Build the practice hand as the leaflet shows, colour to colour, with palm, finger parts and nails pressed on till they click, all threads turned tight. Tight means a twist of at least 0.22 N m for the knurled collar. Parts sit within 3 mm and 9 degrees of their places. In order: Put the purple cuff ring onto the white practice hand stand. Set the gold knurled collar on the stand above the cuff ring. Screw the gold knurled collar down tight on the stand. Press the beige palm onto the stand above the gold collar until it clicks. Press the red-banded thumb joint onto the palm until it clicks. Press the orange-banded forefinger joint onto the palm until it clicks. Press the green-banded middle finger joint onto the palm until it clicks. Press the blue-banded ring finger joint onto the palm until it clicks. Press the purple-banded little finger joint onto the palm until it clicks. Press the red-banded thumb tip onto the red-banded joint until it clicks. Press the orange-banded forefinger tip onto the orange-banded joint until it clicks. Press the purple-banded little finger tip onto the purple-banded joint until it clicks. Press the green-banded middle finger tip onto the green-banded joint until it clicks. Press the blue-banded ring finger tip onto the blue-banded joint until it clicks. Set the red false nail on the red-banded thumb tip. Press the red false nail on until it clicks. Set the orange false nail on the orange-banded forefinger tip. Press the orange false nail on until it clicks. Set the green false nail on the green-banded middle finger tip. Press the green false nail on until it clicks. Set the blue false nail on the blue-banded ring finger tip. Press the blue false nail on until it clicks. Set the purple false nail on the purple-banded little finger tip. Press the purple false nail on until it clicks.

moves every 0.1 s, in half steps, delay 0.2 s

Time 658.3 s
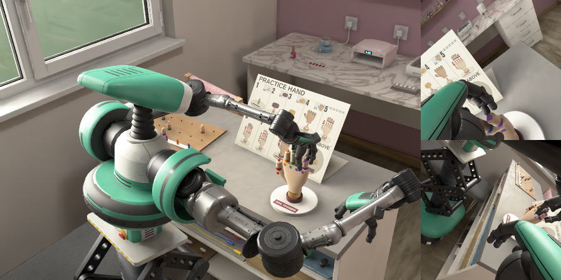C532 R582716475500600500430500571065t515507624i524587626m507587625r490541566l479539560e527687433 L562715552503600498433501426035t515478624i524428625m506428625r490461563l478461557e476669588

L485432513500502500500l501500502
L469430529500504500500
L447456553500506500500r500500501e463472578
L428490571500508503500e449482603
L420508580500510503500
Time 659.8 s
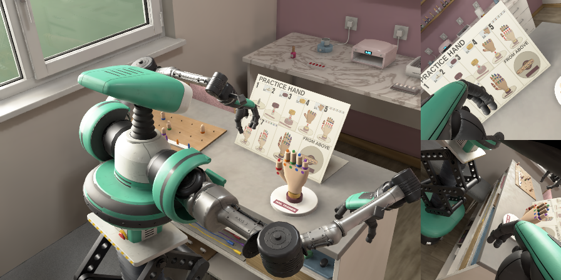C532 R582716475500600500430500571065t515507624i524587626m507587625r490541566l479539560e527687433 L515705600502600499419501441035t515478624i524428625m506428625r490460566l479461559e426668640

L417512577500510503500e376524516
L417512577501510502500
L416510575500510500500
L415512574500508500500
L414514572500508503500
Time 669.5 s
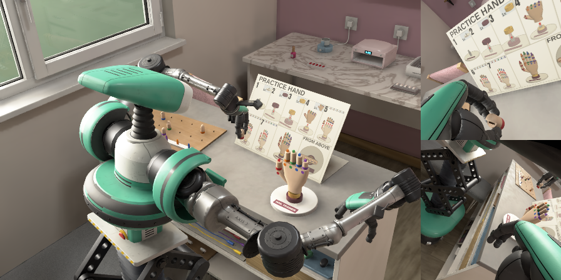C532 R582716475500600500430500571065t515507624i524587626m507587625r490541566l479539560e527686433 L518712596500600500467500406013t514470624i523440626m506442625r490457556l478458551e447657625

L582494419500480497500e590514403
L579494421500480497500
L571498427500482497500
L552508445499488498500
L525524472499494498500
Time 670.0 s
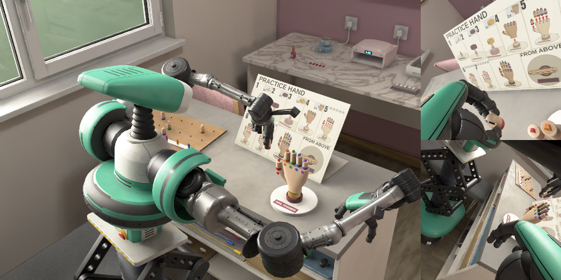C532 R582716475500600500430500571065t515507624i524587626m507587625r490541566l479539560e527687433 L539711574499600500485500401013t514470624i523440626m506442625r490457556l478458551e469659599

L506526495
L500514503t501492498m500502499
L500504503t501494499i499506498m501501500
hold
hold
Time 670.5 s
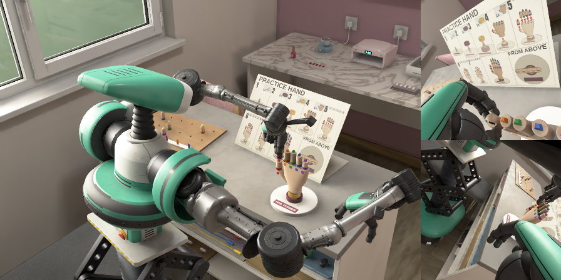C532 R582716475500600500430500571065t515507624i524587626m507587625r490541566l479539560e527687433 L544715569500600500489500401014t514470624i523440626m506442625r490457556l478458551e472663594

L498500501500496497500t501489497i499507497m500504498r500500501
L498502504501490494500t502485496i499509497m499506498
L496504505501490494500
L498504504501490494500t502484496i498509497m499506498r500500499
L498504501i498510497
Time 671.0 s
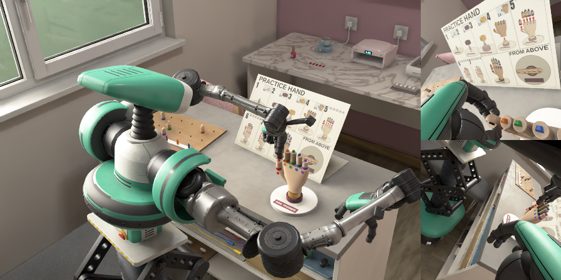C532 R582716475500600500430500571065t515507624i524587626m507587625r490541566l479539560e527687433 L544715569502600500494500400013t514470624i524441625m506442625r490457557l478458551e472663595

L500506500
L500508500
L498506501
L498506501
L500506500
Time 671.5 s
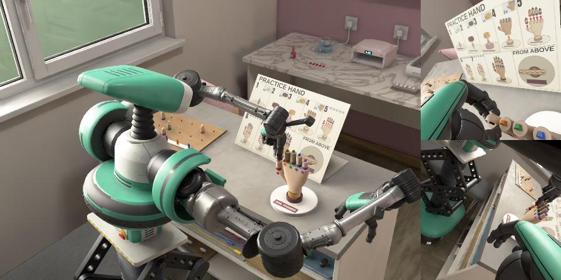C532 R582716475500600500430500571065t515507624i524587626m507587625r490541566l479539560e527687433 L544717570504600501497501400012t513469624i524441626m506443625r490457556l478458551e472664595

L500506500t504483495i498510496m500507497
Lt504481494i497512495m500508496
Lt504479493m500509496
Lt504478492i497513495m500509496
hold
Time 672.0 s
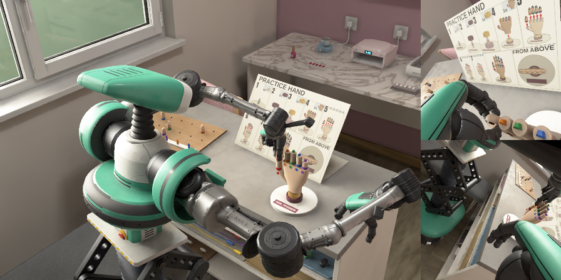C532 R582716475500600500430500571065t515507624i524587626m507587625r490541566l479539560e527687433 L544718570504600501497501400012t513469624i524442625m506443625r490457556l478458551e472664595

L500506500500498500500
L502510499500496500500
L502514499
L502516499
L503518500e506518501
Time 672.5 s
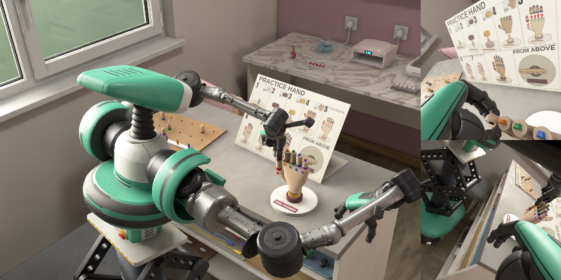C532 R582716475500600500430500571065t515507624i524587626m507587625r490541566l479539560e527687433 L544718570504600501499501400012t514469624i523441625m506443625r490457556l478458551e472665595

L503520500e507522503
L500522500e505518504
L500518500
L502518499
L502516499
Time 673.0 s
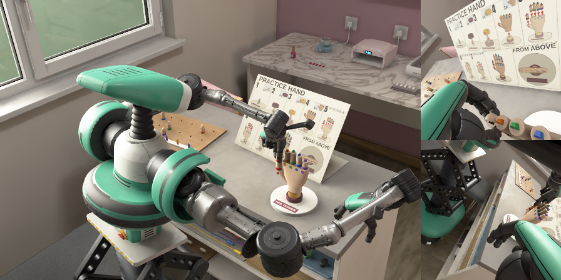C532 R582716475500600500430500571065t515507624i524587626m507587625r490541566l479539560e527687433 L544720570505600501499501400012t514469624i523442625m506443625r490457556l478458551e473667595

L502510499
L502504499t504477492i498511496m499509495
L502500499
L500498500
L500498500
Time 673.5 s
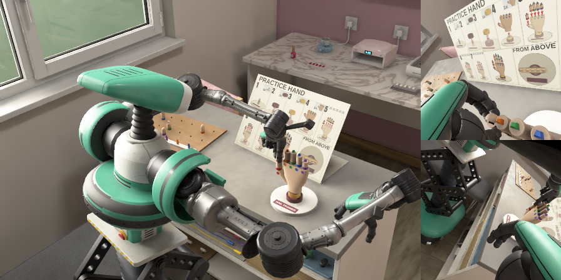C532 R582716475500600500430500571065t515507624i524587626m507587625r490541566l479539560e527687433 L544719570504600501499501400012t514469624i524441625m506443625r490457556l478458551e473667595

L500498500500498500500t503481494i498510497m500508497
Lt503484495i499508497m500506497
hold
L500500500t502488497i499507498m500505498
Lt501496499i499502499m500502499
Lt500501500i499499500m500499500
Lt500501500i499499500m500499500
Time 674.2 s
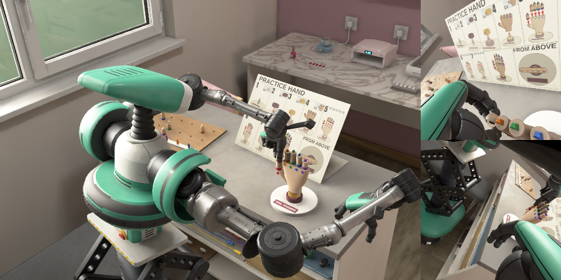C532 R582716475500600500430500571065t515507624i524587626m507587625r490541566l479539560e527687433 L544719570504600501500501400015t514470624i524440626m506442625r490457556l478458551e473667595

Lt500501500i500498500m500498500
Lt500502500i500498500m500498500
Lt500505500i500493500m500492500r500501501l500501501
Lt501508500i500490500m500489500r500501502l500500503
Lt501505500i500492500r500502506l501502505
Lt501501500r500501504l501501503
Lt501499500l501502504
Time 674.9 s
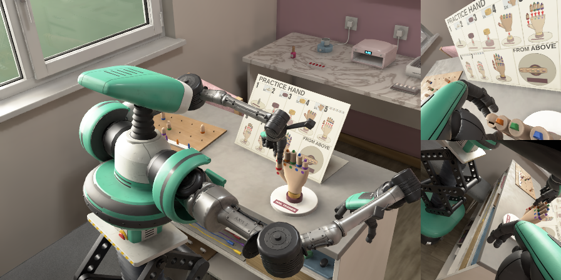C532 R582716475500600500430500571065t515507624i524587626m507587625r490541566l479539560e527687433 L544719570504600501500501400033t514478624i524430626m506431625r490459559l478459554e473667595

Lr500502503
L500496500i500501500r500502503l501501503
L498474501r500501503l500500502
L496452505500502500500
L485452523500512500500r500499501
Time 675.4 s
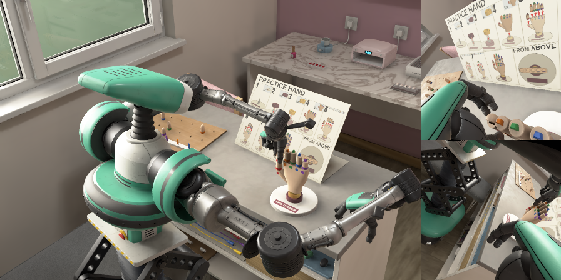C532 R582716475500600500430500571065t515507624i524587626m507587625r490541566l479539560e527687433 L544717570504600501500501400033t515477624i524429626m506429625r490461564l479461559e473666595

L473468544501526502500r500499501
L462488564500534503500r500499501e443470585
L457502573500538503500e428468591
L452510574500540503500e419474590
L451514572500542503500
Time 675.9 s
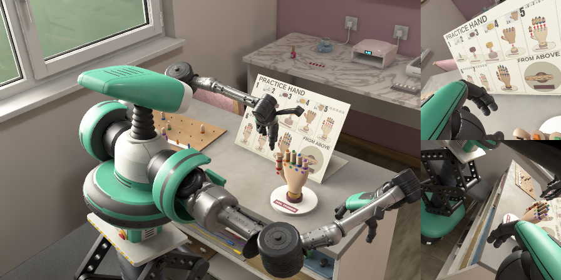C532 R582716475500600500430500571065t515507624i524587626m507587625r490541566l479539560e527686433 L537711582504600500477501403033t515477624i524430626m506429625r490460566l478461559e462659611

L452512574500542503500
L452512574500540503500
L454512573501540502500
L454514573501540502500
L454516573501540502500
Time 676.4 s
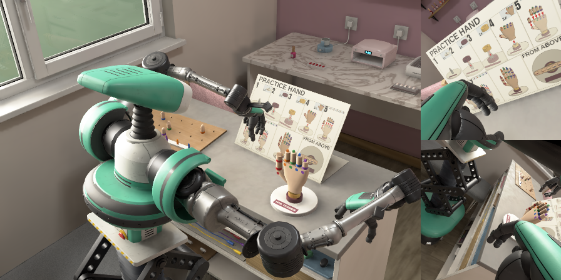C532 R582716475500600500430500571065t515507624i524587626m507587625r490541566l479539560e527686433 L525714601503600499443501418033t515477624i524430626m506429625r490460566l478461559e439661632

L454516573498540501500
L454518573498540501500
L454518573501540502500
L455520574501540502500
L455520574500542500500
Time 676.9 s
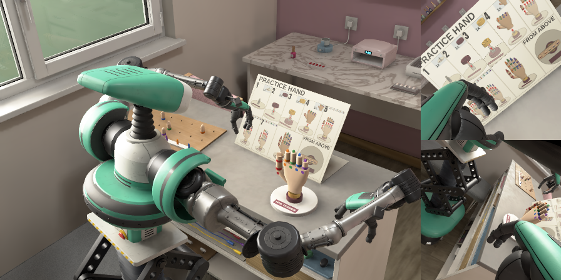C532 R582716475500600500430500571065t515507624i524587626m507587625r490541566l479539560e527686433 L514718620502600499418501443033t515477624i524430626m506429625r490460566l478461559e413669642

L453522576500542500500
L452524577501540502500
L452526577501540502500
L452528577501540502500
L452528577503540500500
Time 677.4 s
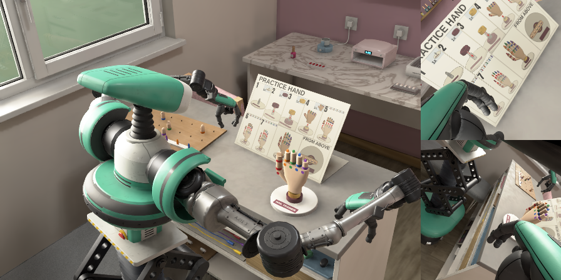C532 R582716475500600500430500571065t515507624i524587626m507587625r490541566l479539560e527686433 L502724640500600499403500477033t515477624i524430626m506429625r490460566l478461559e393678643

L452528577503542500500
L452530577501542502500e482510496
L453530576501542502500
L452530574501540502500
L452532574501540502500
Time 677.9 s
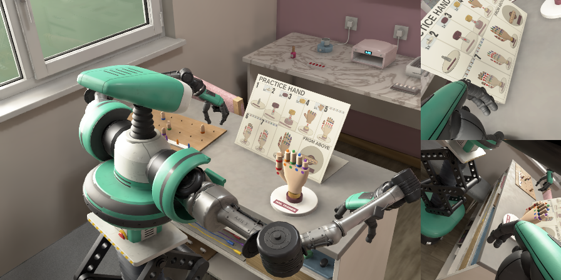C532 R582716475500600500430500571065t515507624i524587626m507587625r490541566l479539560e527686433 L491731660500600499401500514033t515477624i524430626m506429625r490460566l478461559e386682642

L454532573501542502500
L457536568501540502500
L469548547501528502500
L481560526501514502500
L493554510503506500500
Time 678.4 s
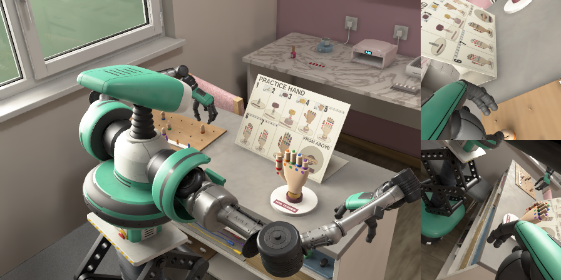C532 R582716475500600500430500571065t515507624i524587626m507587625r490541566l479539560e527686433 L481741677500600499411501545033t515477624i524430626m506429625r490460566l478461559e392687643

L500538503e506504501
L500518500
L500506500
L499500498
hold
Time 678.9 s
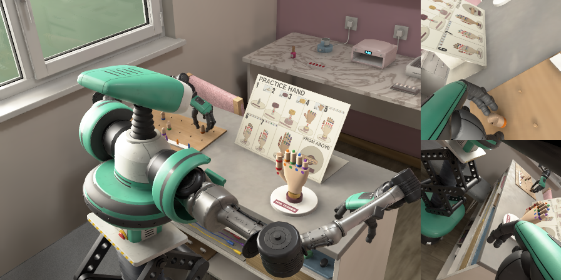C532 R582716475500600500430500571065t515507624i524587626m507587625r490541566l479539560e527687433 L480750679500600500412500548033t515477624i524430626m506429625r490460566l478461559e394688643

hold
L499498496
L497498492
L498498494
hold
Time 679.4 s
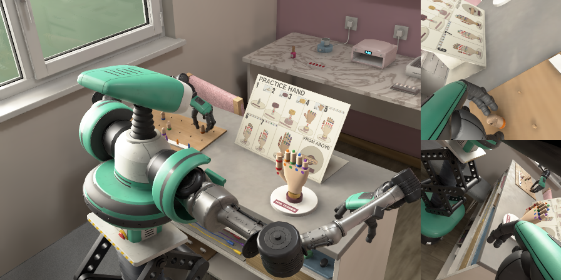C532 R582716475500600500430500571065t515507624i524587626m507587625r490541566l479539560e527687433 L480750678500600500412500547033t515477624i524430626m506429625r490460566l478461559e393688643

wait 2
Lt500495500i500506500m500504500
hold
Li500506499m500504500
Lt500496500i500506499m500504500
Lt500496500i500505500m500504500
